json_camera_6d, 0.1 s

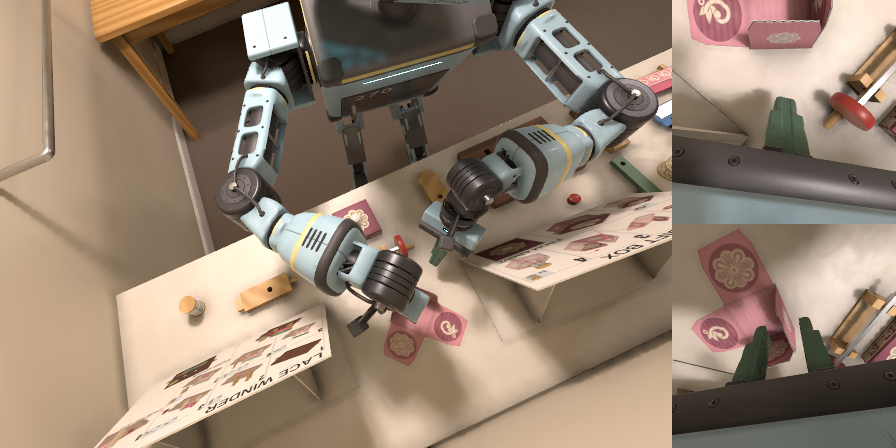R 118 155 705, 18 35 92, -82 -46 33, 32. L 214 75 758, -11 69 72, -76 -52 39, 0. Base. Camera 798, -15 -43 -89
{"right": {"position": [0.118, 0.155, 0.705], "rotation": [-0.542, 0.815, -0.206, -0.821, -0.463, 0.334], "gripper": 0.032}, "left": {"position": [0.214, 0.075, 0.758], "rotation": [-0.646, 0.501, -0.577, -0.756, -0.524, 0.392], "gripper": 0.000}, "base": [0.000, 0.000, 0.000]}

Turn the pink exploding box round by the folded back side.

{"right": {"position": [0.130, 0.139, 0.700], "rotation": [-0.820, 0.570, -0.054, -0.537, -0.733, 0.418], "gripper": 0.036}, "left": {"position": [0.225, 0.058, 0.776], "rotation": [-0.739, 0.554, -0.383, -0.673, -0.611, 0.416], "gripper": 0.000}, "base": [0.000, 0.000, 0.000]}
